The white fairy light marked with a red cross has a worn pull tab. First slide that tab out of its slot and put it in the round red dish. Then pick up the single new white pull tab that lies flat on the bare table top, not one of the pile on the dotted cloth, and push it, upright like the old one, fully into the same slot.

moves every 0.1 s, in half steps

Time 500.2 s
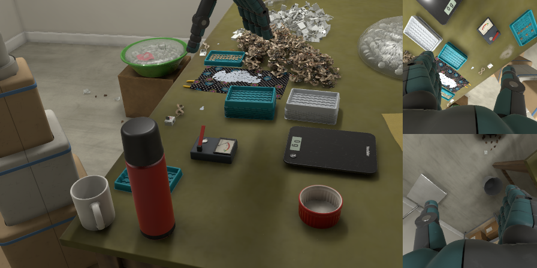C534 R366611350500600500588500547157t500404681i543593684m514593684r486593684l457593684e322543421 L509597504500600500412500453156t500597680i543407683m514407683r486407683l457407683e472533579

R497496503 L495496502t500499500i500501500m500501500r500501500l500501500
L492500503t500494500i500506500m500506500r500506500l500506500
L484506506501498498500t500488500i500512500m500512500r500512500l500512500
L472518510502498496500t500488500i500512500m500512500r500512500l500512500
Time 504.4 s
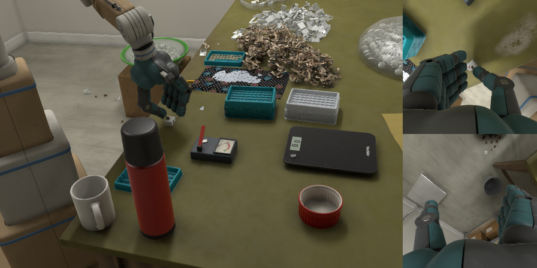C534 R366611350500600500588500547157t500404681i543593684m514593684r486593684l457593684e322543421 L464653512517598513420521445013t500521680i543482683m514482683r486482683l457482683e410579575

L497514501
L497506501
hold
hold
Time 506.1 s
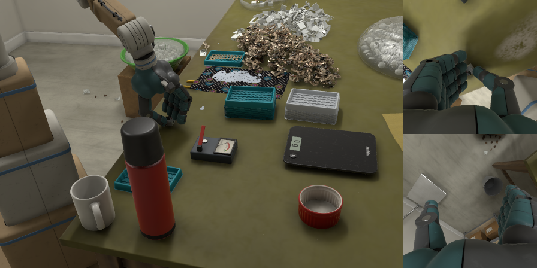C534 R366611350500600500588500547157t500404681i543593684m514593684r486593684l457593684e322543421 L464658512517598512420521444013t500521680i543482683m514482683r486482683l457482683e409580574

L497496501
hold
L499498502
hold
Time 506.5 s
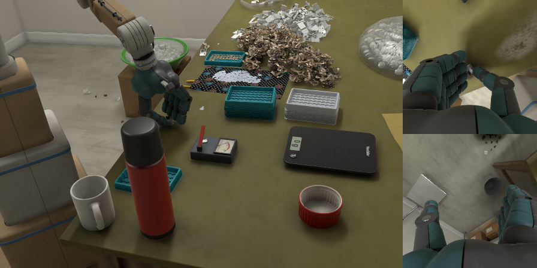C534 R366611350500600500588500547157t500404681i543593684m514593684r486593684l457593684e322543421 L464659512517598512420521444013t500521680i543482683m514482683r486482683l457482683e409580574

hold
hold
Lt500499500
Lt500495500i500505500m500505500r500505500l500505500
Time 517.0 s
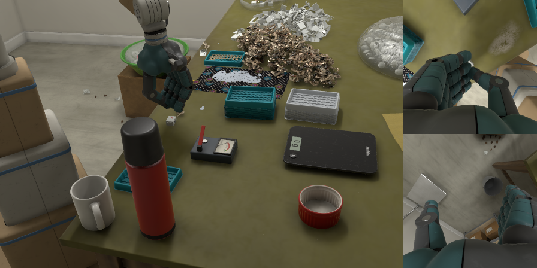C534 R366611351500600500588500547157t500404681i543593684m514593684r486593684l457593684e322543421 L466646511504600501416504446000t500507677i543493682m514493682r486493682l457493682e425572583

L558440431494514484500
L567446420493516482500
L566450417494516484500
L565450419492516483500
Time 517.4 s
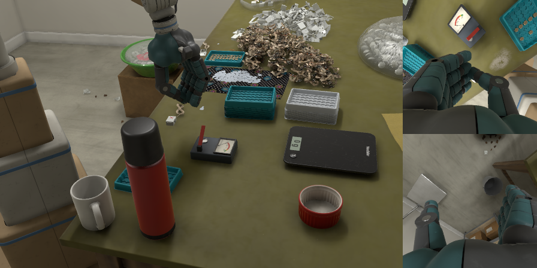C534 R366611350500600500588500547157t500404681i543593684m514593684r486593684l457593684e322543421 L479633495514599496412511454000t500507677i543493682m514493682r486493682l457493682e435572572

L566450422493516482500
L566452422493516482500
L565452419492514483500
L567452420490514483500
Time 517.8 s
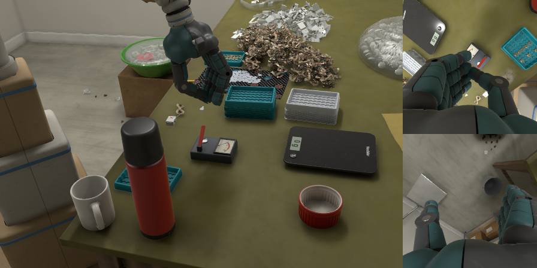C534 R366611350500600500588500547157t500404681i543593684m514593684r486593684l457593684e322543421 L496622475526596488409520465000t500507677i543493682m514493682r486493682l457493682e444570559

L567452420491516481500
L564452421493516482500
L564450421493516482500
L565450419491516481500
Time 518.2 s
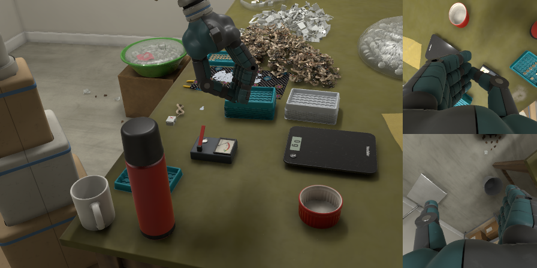C534 R366611350500600500588500547157t500404681i543593684m514593684r486593684l457593684e322543422 L512612457536591479408530475000t500507677i543493682m514493682r486493682l457493682e451566545

L567452420491516481500
L566452422490514483500
L566450422490516483500t500484492r500512494
L564450421493516482500
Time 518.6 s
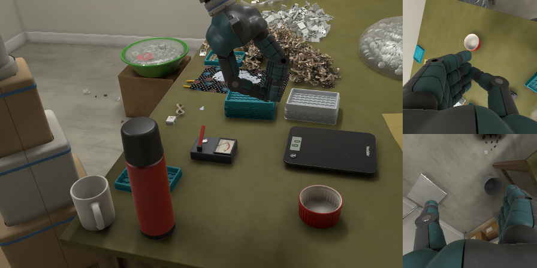C534 R366611350500600500588500547157t500404681i543593684m514593684r486593684l457593684e322543422 L528602439543584469410540483000t500507677i543493682m514493682r486493682l457493682e457559532

L564452421491516481500
L564452421491516481500
L564452423491514481500
L558456427492514483500
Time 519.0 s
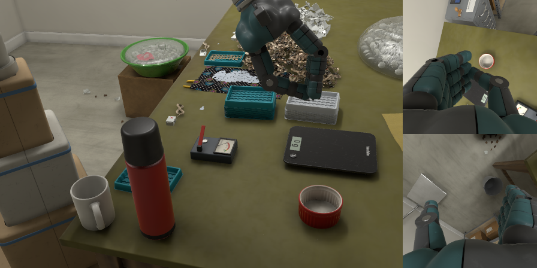C534 R366611350500600500588500547157t500404681i543593684m514593684r486593684l457593684e322544422 L544592421550576459414551491000t500507678i543493682m514493682r486493682l457493682e462549517

L549462436493512486500
L534470456494508489500
L517480477497506492500
L503490493
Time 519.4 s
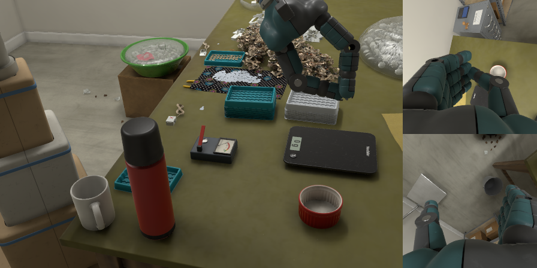C534 R366611350500600500588500547157t500404681i543593684m514593684r486593684l457593684e322544422 L552587410552572453418556495000t500507678i543493682m514493682r486493682l457493682e464539506

hold
hold
hold
L496496505498500499500
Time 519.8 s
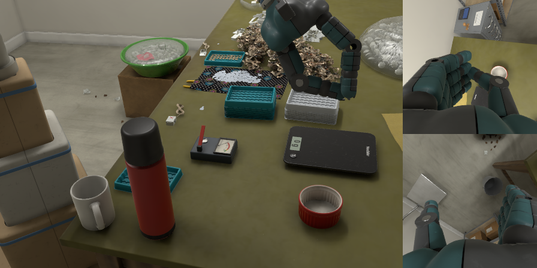C534 R366611350500600500588500547157t500404681i543593684m514593684r486593684l457593684e322544422 L553586409552571452418557495000t500507678i543493682m514493682r486493682l457493682e464539506

hold
R496498505 L496496505
R496506505e513490490 L495502502e499492478
R496518505e513502490 L495514502e499506478
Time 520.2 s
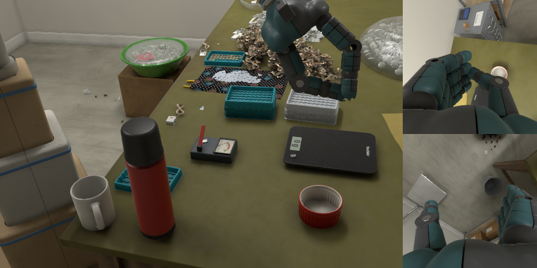C534 R366612350500600500588500547157t500404681i543593684m514593684r486593684l457593684e322544422 L553587410552570452418557495000t500507678i543493682m514493682r486493682l457493682e464540506

R496528505e513514490 L494528504r500513494e498518480
R497534503e513520490 L495534502e498524480
R497542503e513524490 L495542502e496528479
R496550505e512526492 L494546504e496530479
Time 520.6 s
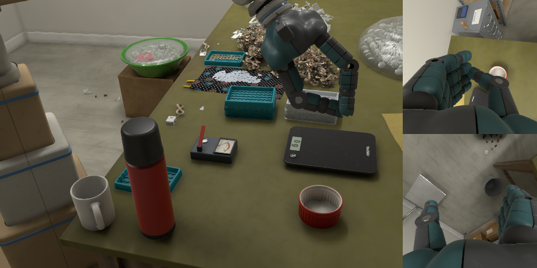C534 R366621350500600500588500547157t500404681i543593684m514593684r486593684l457593684e322553422 L553596409552571452418557495000t500507678i543493682m514493682r486493682l457493682e463548506

R496546505e512524492 L494544504e496528479
R496540505e512522492 L496538505e498526480
R497532503e511522490 L496530505e500524480
R496534505e511522490 L496532505e500526480
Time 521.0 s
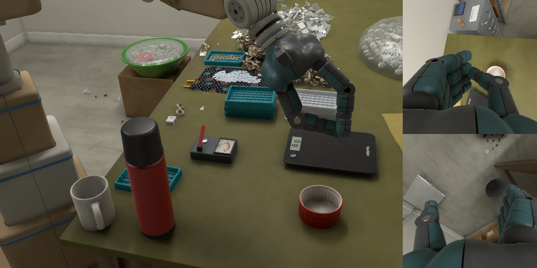C534 R366631350500600500588500547157t500404681i543593684m514593684r486593684l457593684e322562422 L553606410552570452418557495000t500507678i543493682m514493682r486493682l457493682e463558506

R494538504e511522490 L494536504t500485493r500514493e498526480
R494538504e511522490 L495534502e498526480
R497536503e511522490 L495534502e498526480
R497534503e513522490 L495532502e500526480
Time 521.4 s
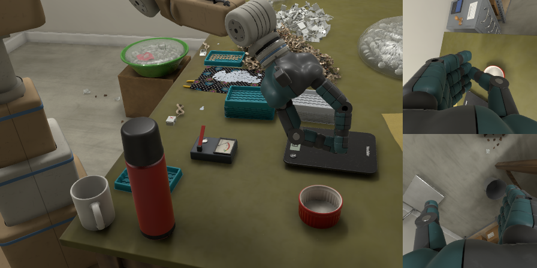C534 R366640350500600500588500547157t500404681i543593684m514593684r486593684l457593684e322571422 L553615409552570452418557495000t500507678i543493682m514493682r486493682l457493682e463567506

R497534503e510524491 L496534505e499526482
R496532505e510524491 L496532505e499526482
R496534505e510524491 L496532505e499526482
R497534503e511524490 L495532502e500526480
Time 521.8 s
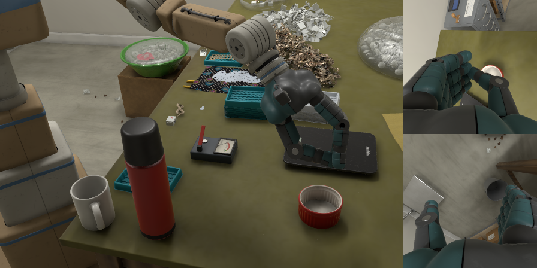C534 R366648351500600500588500547157t500404681i543593684m514593684r486593684l457593684e322580422 L553624410552570452418557495000t500507678i543493682m514493682r486493682l457493682e464576506

R497536503e511526490 L495536502e500528480
R497536503e510526491 L495534502e499530482
R497536503e510526491 L496532505e501530483
R496534505e510528491 L496532505e501530483
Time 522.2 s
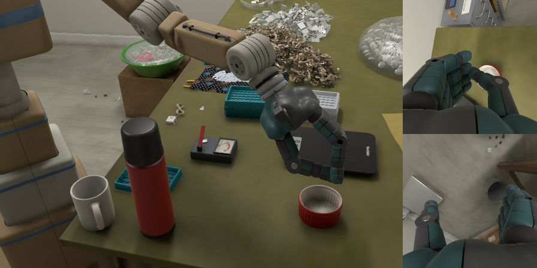C534 R366657350500600500588500547157t500404681i543593684m514593684r486593684l457593684e322589422 L553633410552571452418557495000t500507678i543493682m514493682r486493682l457493682e464585506

R496532505e510528491 L495530502e501530483
R497526503e508528491 L495522502e503530484
R497514501e508516491 L497512503e502520486
hold
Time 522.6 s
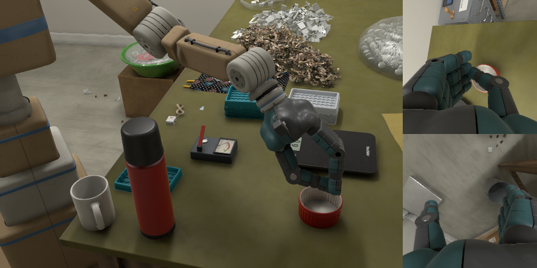C534 R366663350500600500588500547157t500404681i543593684m514593684r486593684l457593684e321598421 L553639410552570452418557495000t500507678i543493682m514493682r486493682l457493682e465594507

hold
hold
hold
hold
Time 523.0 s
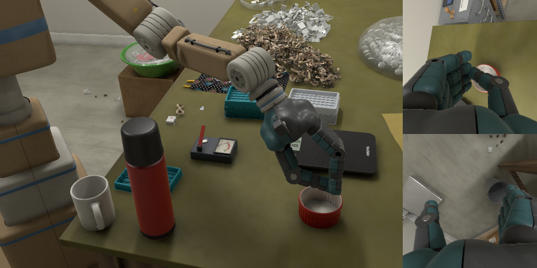C534 R366663350500600500588500547157t500404681i543593684m514593684r486593684l457593684e321598421 L553639410552570452418557495000t500507678i543493682m514493682r486493682l457494682e465593507

L488502503
L480508507
L478518510
L481524509t500485493r500515492
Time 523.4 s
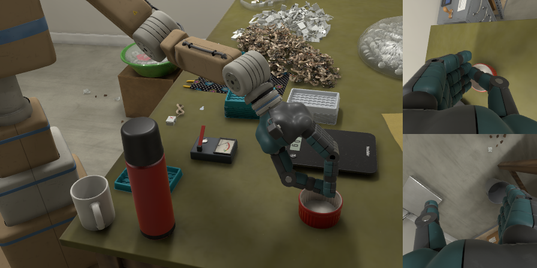C534 R366663350500600500588500547157t500404681i543593684m514593684r486593684l457593684e321598421 L550641410552570452418557495000t500507678i543493682m514493682r486493682l457494682e463597509

L487522505
L494516504
L497508503
hold
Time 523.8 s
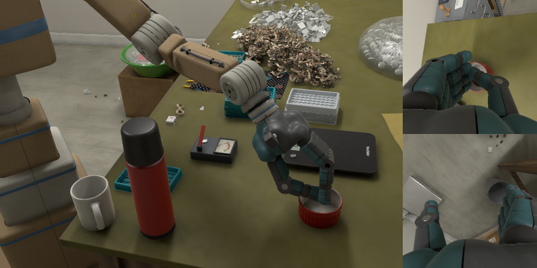C534 R366663350500600500588500547157t500404681i543593684m514593684r486593684l457593684e321598421 L549646411552570452418557495000t500507678i543494682m514493682r486494682l457494682e462598509

hold
hold
L497494503t500492497i500504498m500504498r500508496l500504498
Lt500501500i500499500m500499500r500499500l500499500
hold
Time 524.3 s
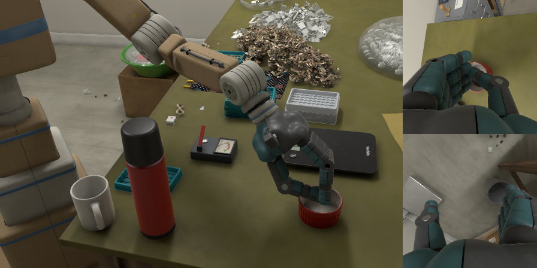C534 R366663350500600500588500547157t500404681i543593684m514593684r486593684l457593684e321598421 L549646411552570452418557495000t500508678i543493682m514493682r486493682l457493682e462598509

Lt500502500i500499500m500499500r500499500l500499500
Lt500502500i500498500m500498500r500498500l500498500
Lt500503500i500498500m500497500r500497500l500498500
Lt500511501i500491500m500491500r500490500l500491500
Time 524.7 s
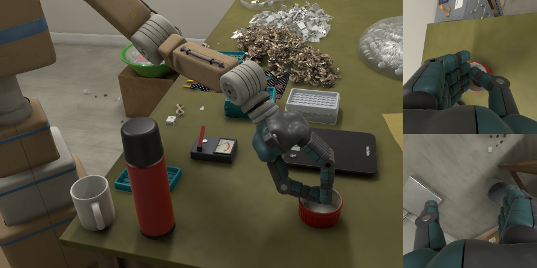C534 R366663350500600500588500547157t500404681i543593684m514593684r486593684l457593684e321598421 L549646411552570452418557495000t500510678i543490683m514490683r486490683l457490683e462598509

Lt500518501i500488500m500488500r500484500l500488500
Lt500515502i500489501m500489501r500488501l500489501
Lt500509501r500493501
hold
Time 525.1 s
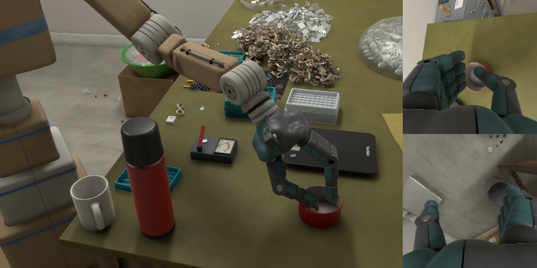C534 R366663350500600500588500547157t500404681i543593684m514593684r486593684l457593684e321598421 L549646411552570452418557495020t500524680i543478683m514478683r486478683l457478683e462598509

Lr500499500
L495492502
L494492504
hold
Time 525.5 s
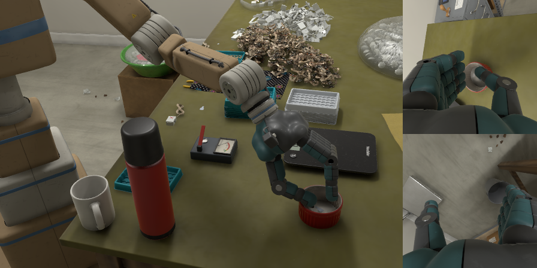C534 R366663350500600500588500547157t500404681i543593684m514593684r486593684l457593684e321598421 L549646411552570452418557495022t500526680i543477683m514477683r486477683l457477683e462599509

hold
hold
R497492503 L497490501
R497482503e509472493 L497478501e499474482
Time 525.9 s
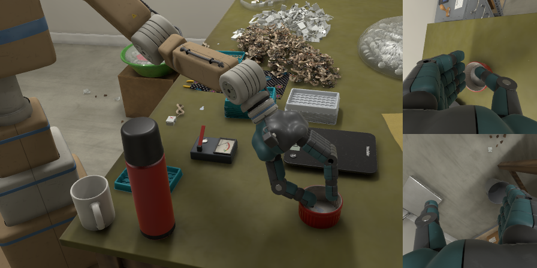C534 R366663350500600500588500547157t500404681i543593684m514593684r486593684l457593684e321598421 L549646411552570452418557495022t500526680i543477683m514477683r486477683l457477683e462599509

R497466503e511452494 L497464503e497458481
R498452504e511440494 L495448502e497446481
R498444504e512438492 L495444502e499444482
R497450503e512440492 L497450503e499446482
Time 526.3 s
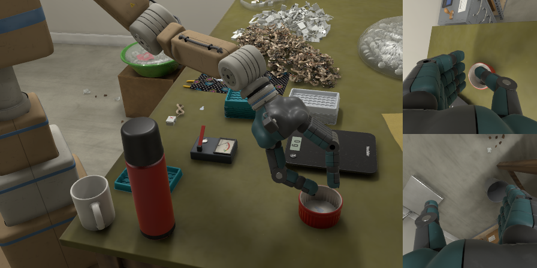C534 R366654351500600500588500547157t500404681i543593684m514593684r486593684l457593684e321590421 L549636411552570452418557495022t500526680i543477683m514477683r486477683l457477683e462590509

R497454501e510442491 L497454503e499448482
R497462503e511444494 L497460503e497450481
R497462503e511444494 L495458502e497448481
R496460505e511442494 L495456502e497448481
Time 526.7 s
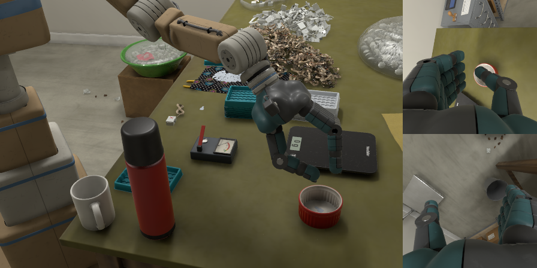C534 R366645350500600500588500547157t500404681i543593684m514593684r486593684l457593684e321581421 L549628411552570452418557495022t500526680i543477683m514477683r486477683l457477683e462581509

R496458505e511442494 L497456503e497446481
R497458503e512442492 L497458503e497446481
R497458503e512442492 L495458502e497448481
R497464503e512442492 L495464502e495448481
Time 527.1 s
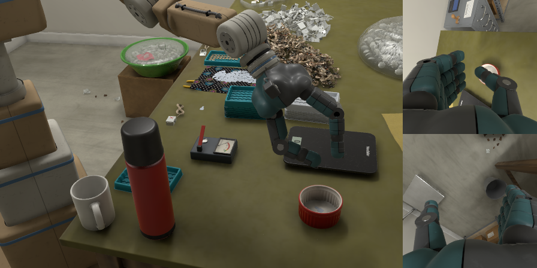C534 R366637350500600500588500547157t500404681i543593684m514593684r486593684l457593684e321572421 L549619411552570452418557495022t500526680i543477683m514477683r486477683l457477683e462572509

R496480505e514452493 L497478503e496458479
hold
hold
hold
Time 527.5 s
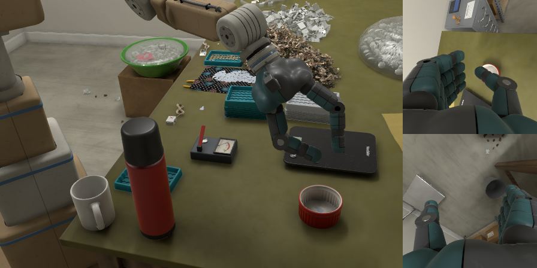C534 R366635351499600500588500547157t500404681i543593684m514593684r486593684l457593684e322568422 L549617411552571452418557495022t500526680i543477683m514477683r486477683l457477683e461569509

hold
hold
L492494514501508498500
L486496527503520499500
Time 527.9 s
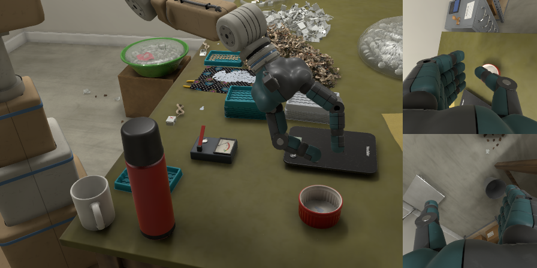C534 R366635350500600500588500547157t500404681i543593684m514593684r486593684l457593684e321568422 L549617412551570451418558497022t500526680i543477683m514477683r486477683l457477683e462570510

L479502548506536502500
L474502565507552503500
L468506580508564501500
L464504583509572499500
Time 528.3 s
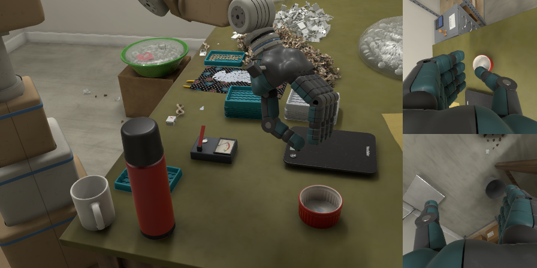C534 R366635351500600500588500547157t500404681i543593684m514593684r486593684l457593684e321568422 L543619424531574440423557530022t500526680i543477683m514477683r486477683l457477683e467572528

L462504584511574500500
L461504581509574499500
L461504581510574498500
L463504582508572497500
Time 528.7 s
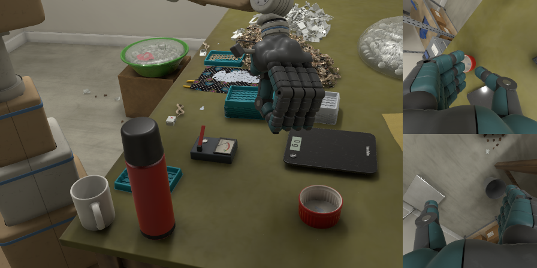C534 R366635351500600500588500547157t500404681i543593684m514593684r486593684l457593684e322568421 L535621439502578437448555565022t500526680i543477683m514477683r486477683l457477683e473567539

L462504584508572497500
L460504583509572495500
L459504580508574492500
L459504580506574492500
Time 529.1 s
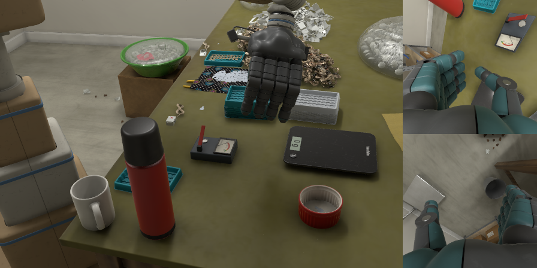C534 R366635351500600500588500547157t500404681i543593684m514593684r486593684l457593684e322568422 L526624459472582450499551586023t500526680i543477683m514477683r486477683l457477683e476562540

L457504579505572493500
L456504581506572492500
L455504583504574491500
L455504583501574492500
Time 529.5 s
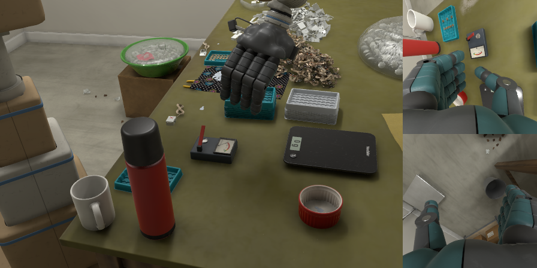C534 R366635351500600500588500547157t500404681i543593684m514593684r486593684l457593684e322568422 L518626474458586470542548577023t500526680i543477683m514477683r486477683l457477683e476562542

L456504581499572491500
L456506581498572490500
L456506581497572492500
L456504581496572494500
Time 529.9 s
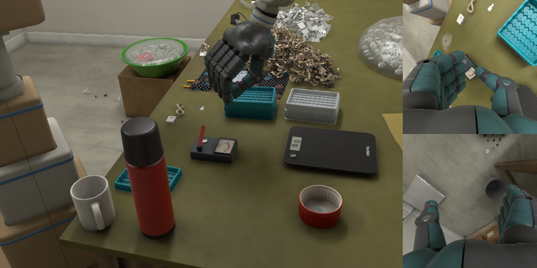C534 R366635351500600500588500547157t500404681i543593684m514593684r486593684l457593684e322568421 L508628494455589496582543537023t500526680i543477683m514477683r486477683l457477683e474565552

L455506583494572493500
L455506583492572494500
L454506582492572494500
L454506582493572497500
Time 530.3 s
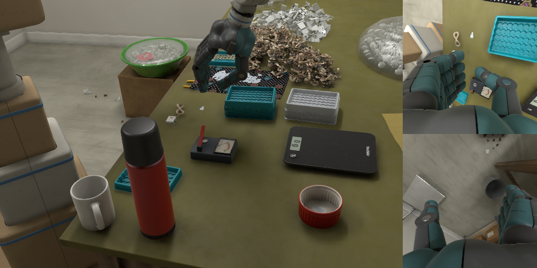C534 R366635351500600500588500547157t500404681i543593684m514593684r486593684l457593684e322567421 L500630510462592512592539492023t500526680i543477683m514477683r486477683l457477683e470567569

L455506583492572499500
L457508579491568501500
L462520568491560501500
L471536553493548501500
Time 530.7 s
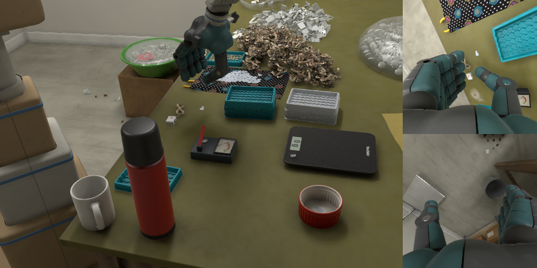C534 R366635351500600500588500547157t500404681i543593684m514593684r486593684l457593684e322567421 L490634529475594524572534440023t500526680i543477683m514477683r486477683l457477683e465564586

L481558533497528501500
L490570513
L494560504
R497496501 L497538501
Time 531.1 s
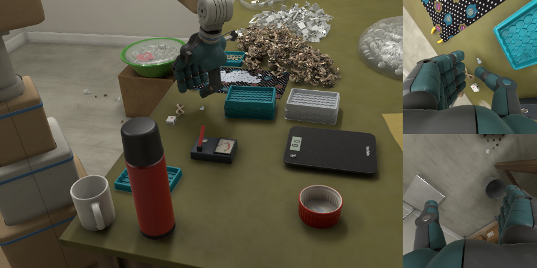C534 R366635351500600500588500547157t500404681i543593684m514593684r486593684l457593684e322567421 L488648533477594525563534431023t500526680i543477683m514477683r486477683l457477683e458573586

L497516501
hold
hold
hold
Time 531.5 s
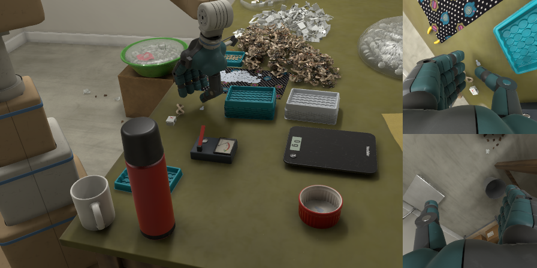C534 R366635351500600500588500547157t500404681i543593684m514593684r486593684l457593684e322567421 L488651533477594525564534431023t500526680i543477683m514477683r486477683l457477683e457574585

hold
hold
hold
L500496500
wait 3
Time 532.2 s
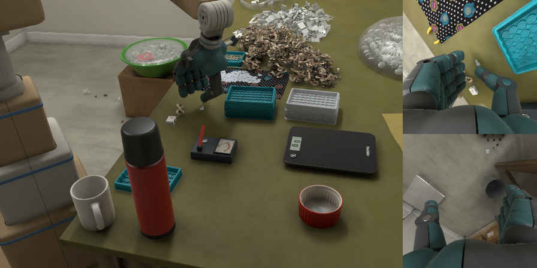C534 R366635351500600500588500547157t500404681i543593684m514593684r486593684l457593684e322567421 L488651533477594526564534431023t500526680i543477683m514477683r486477683l457477683e457574585

L496508500
L496520498500498500500
L498524499
L498522499500498500500
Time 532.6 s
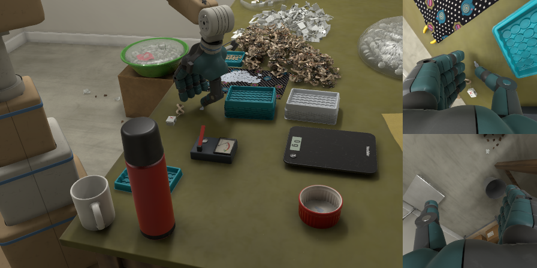C534 R366635351500600500588500547157t500404681i543593684m514593684r486593684l457593684e322567421 L488655533477594525564534432023t500526680i543477683m514477683r486477683l457477683e456577583

L497512501
hold
hold
hold
hold
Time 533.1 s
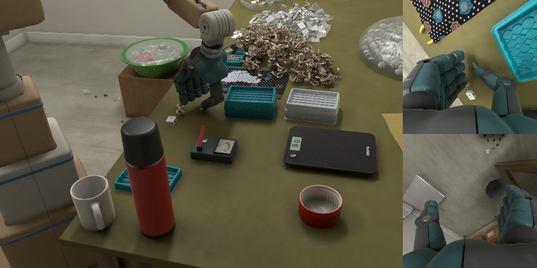C534 R366635351500600500588500547157t500404681i543593684m514593684r486593684l457593684e322567421 L488657532477594525565534432023t500526680i543477683m514477683r486477683l457477683e455578582

L497498501
L497500501
L497502501
L499504502
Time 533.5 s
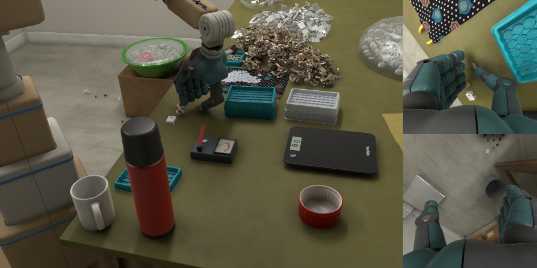C534 R366635351500600500588500547157t500404681i543593684m514593684r486593684l457593684e322567421 L488658533477594525565534432023t500526680i543477683m514477683r486477683l457477683e455579582

L499504502
L497504501
L497496501t500501501
Lt500502501
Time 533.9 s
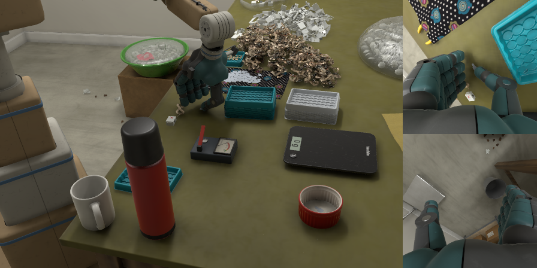C534 R366635351500600500588500547157t500404681i543593684m514593684r486593684l457593684e322567421 L488658533477594525565534432022t500526680i543477683m514477683r486477683l457477683e454579582

hold
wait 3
L495496502t500502501
L491498505498498499500
L487498510
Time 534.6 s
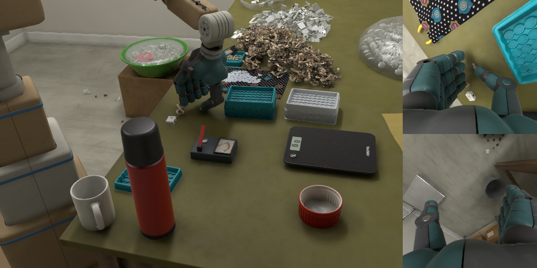C534 R366635350500600500588500547157t500404681i543593684m514593684r486593684l457593684e322567421 L488658533477594525565534432023t500526680i543477683m514477683r486477683l457477683e454579583

L483498514
L481498520
L476498525
L473498528
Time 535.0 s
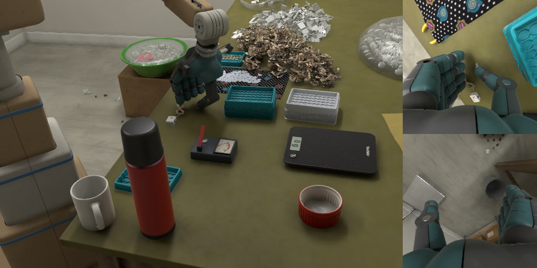C534 R366635351500600500588500547157t500404681i543593684m514593684r486593684l457593684e322567421 L484658536477594524565533432023t500526681i543477683m514477683r486477683l457477683e453577588

L472498529
L473498528
L471498527
L470498529t500501500
